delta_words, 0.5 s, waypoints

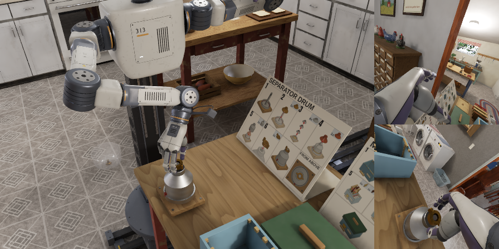R -71 749 837, -2 100 -1, -44 -2 -90, 56, tips 15 11 124, 24 82 125, 6 82 126, -10 41 63, -22 40 57. L 263 300 1124, 3 53 -85, -96 24 11, 96, tips 15 12 123, 21 -106 124, 4 -106 125, -13 -107 122, -28 -104 102. Camera 913, -3 58 82, 100 5 0

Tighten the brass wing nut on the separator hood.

R right 4 up 7 near 15 cw 1 tipright 1 close 1t500500500i500500500m500499500r500500503l501499503 L right 0
